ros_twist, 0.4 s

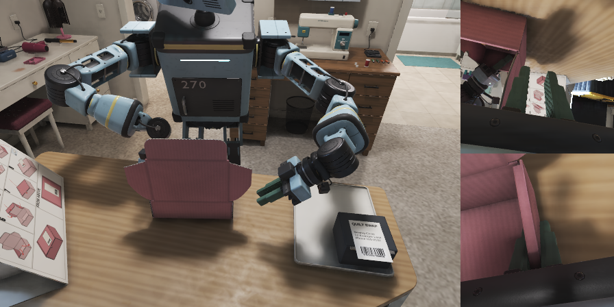R 537 -127 26, 60 -1 -80, -1 -100 1, 9. L 635 176 134, -5 -76 -64, 100 -6 0, 20. Base. Camera 1178 97 669, -80 -1 -59, -1 100 1

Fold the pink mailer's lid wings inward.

right_twist: {linear: {x: 0.000, y: 0.000, z: 0.000}, angular: {x: 0.00, y: 0.00, z: 0.00}}
right_gripper: {position: 0.000}
left_twist: {linear: {x: -0.037, y: -0.096, z: -0.001}, angular: {x: 0.02, y: 0.00, z: 0.02}}
left_gripper: {position: 0.032}
cmd_vel: {linear: {x: 0.000, y: 0.000}, angular: {z: 0.000}}
